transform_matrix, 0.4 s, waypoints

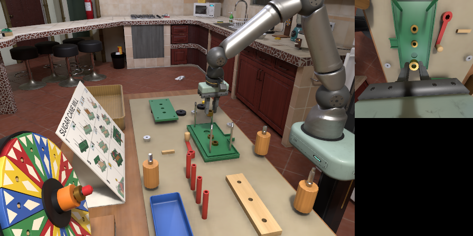R 503 -111 147, 1 -12 -99, 100 9 -1, 24. Base. Camera 848 803 592, -20 -87 -45, -98 22 1
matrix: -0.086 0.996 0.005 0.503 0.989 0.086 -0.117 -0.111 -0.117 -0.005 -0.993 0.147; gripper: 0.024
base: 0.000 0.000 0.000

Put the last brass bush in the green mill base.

matrix: -0.249 0.968 0.032 0.505 0.958 0.251 -0.135 -0.130 -0.139 -0.003 -0.990 0.073; gripper: 0.000
